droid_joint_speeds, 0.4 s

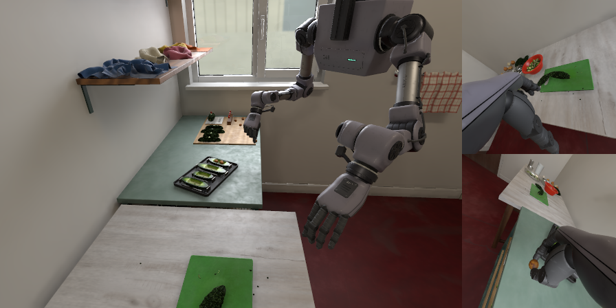R joints -30 20 127 32 -62 -25, 305 -273 124, 0 0 -100, 83 56 0, 7, tips 15 31 124, 22 61 125, 5 45 63, -12 43 56, -28 40 51. L joints 23 24 88 24 -74 -1, 593 425 239, 0 0 -100, -100 0 0, 96, tips 15 12 123, 26 -105 124, 5 -106 125, -16 -106 122, -40 -102 103. Torso joints 585. Base. Camera 1002 683 674, -44 -76 -47, -86 51 -3

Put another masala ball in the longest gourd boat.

[0.47, -0.04, -0.33, 0.24, -0.20, -0.85, 1.00, 0.003, 0.001, 0.002, 0.000, 0.000, 0.000, 0.000, 0.000, 0.000, 0.000, 0.000, 0.000, 0.000, 0.000, 0.000, 0.00, 0.00, 0.00, 0.00, 0.00, 0.00, 0.00, 0.000, 0.000, 0.000, 0.000, 0.000, 0.000, 0.000, 0.000, 0.000, 0.000, 0.000, 0.000, 0.000, 0.000, 0.000, 0.000, 0.000, 0.000, 0.000]
